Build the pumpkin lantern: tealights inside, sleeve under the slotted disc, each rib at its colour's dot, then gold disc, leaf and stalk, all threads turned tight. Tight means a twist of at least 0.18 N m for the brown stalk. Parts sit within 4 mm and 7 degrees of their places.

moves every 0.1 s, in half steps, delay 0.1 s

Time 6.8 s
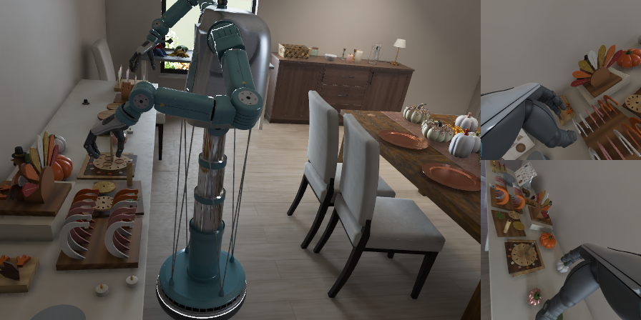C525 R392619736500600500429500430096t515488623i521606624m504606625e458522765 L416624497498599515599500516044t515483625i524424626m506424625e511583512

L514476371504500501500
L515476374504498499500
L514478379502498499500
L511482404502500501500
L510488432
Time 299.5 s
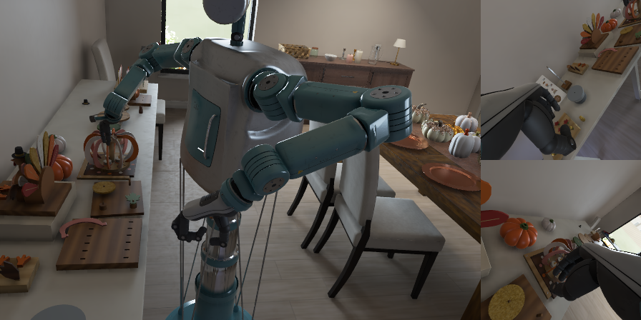C525 R382666608499600502438498578013t515532624i524561625m506560625e422584647 L492622406500600500600500490020t517478606i517429608m506456574e577552430

R504514433498420499500
R503516435500420500500
R503516435498418499500
R505518435498418499500
R505518435498418499500
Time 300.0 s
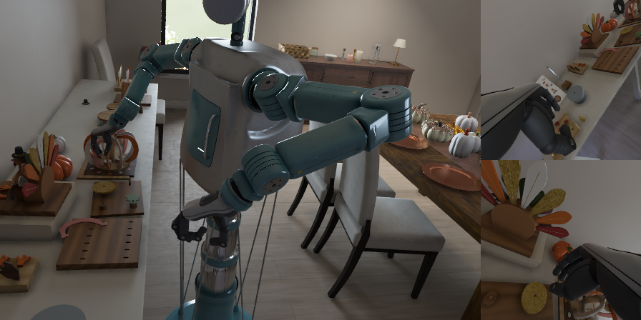C525 R383670591499600501401499516013t515532624i524561625m506560625e423585648 L492622406500600500600500490020t517478606i517429608m506456574e577552430

R503520435498418499500e493498494
R501520436500420500500
R501520434500420500500
R503522435499418498500
R503522435499418498500
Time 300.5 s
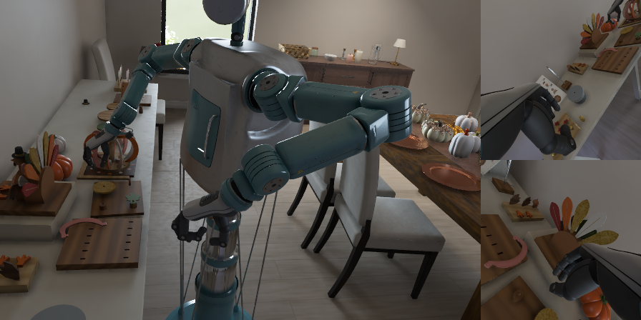C525 R384676574500600500416500445013t515532624i524561625m506560625e420586645 L492622406500600500600500490020t517478606i517429608m506456574e577552430

R504522437500420500500
R504522439500426500500
R503520443498434499500e445484436
R503522443498442499500e434470416
R502530438500450500500e430472390
